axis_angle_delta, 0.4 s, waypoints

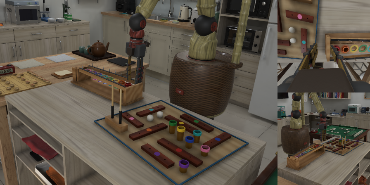R 527 -41 158, 1 -4 -100, 17 -99 4, 49. Base. Camera 1350 945 607, -61 -70 -38, -76 64 5

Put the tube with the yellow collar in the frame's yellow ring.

position: 2.0 14.8 0.4; rotation: 0.88 0.47 0.03 1.0
base: 0.0 0.0 0.0
